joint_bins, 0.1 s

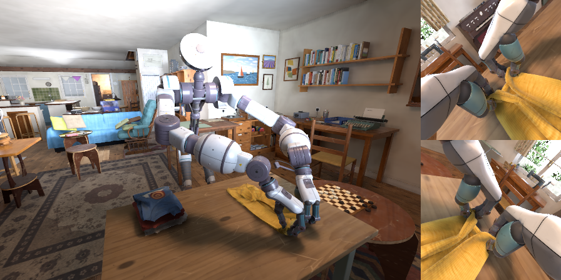R joints 96 10 -90 56 70 -41 12, 910 116 796, 0 -1 -100, 77 63 -1, 0, tips 23 52 151, 30 74 154, 6 72 153. L joints 79 38 -63 78 47 -54 27, 884 218 795, -1 1 -100, -97 22 1, 2, tips 24 -50 151, 31 -74 154, 6 -71 154. Torso joints 468. Base. Camera 1388 -336 1308, -92 30 -27, 31 95 -2

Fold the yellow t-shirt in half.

129 130 129 132 126 128 131 0 128 128 128 128 128 128 128 128 128 128 129 129 131 126 127 130 0 128 127 128 128 128 128 128 128 128 128 128 128 128
